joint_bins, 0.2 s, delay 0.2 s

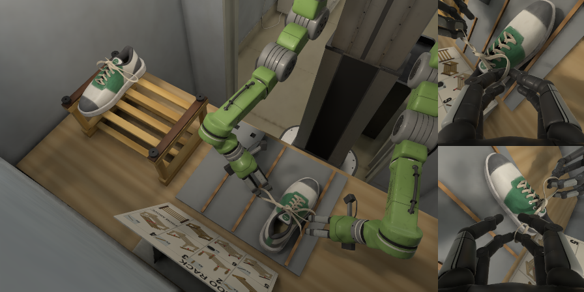R joints 5 -11 73 37 82 -122 -11, 523 -72 116, 1 64 -77, 58 62 53, 23, tips 18 -20 147, 18 19 147, -18 8 146, -18 -2 141. L joints 8 -1 63 38 83 -129 -13, 543 116 111, -1 -59 -81, -53 69 -49, 0, tips 18 2 143, 18 -9 144, -18 -19 146, -18 20 146. Torso joints 751. Base. Camera 880 50 1024, -39 -30 -87, -55 84 -4

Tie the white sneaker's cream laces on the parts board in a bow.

128 128 128 128 128 128 128 47 128 128 128 128 128 128 128 128 128 128 128 128 126 123 135 126 122 131 152 0 128 128 128 128 128 128 128 128 128 128 128 128 128 128 128 128
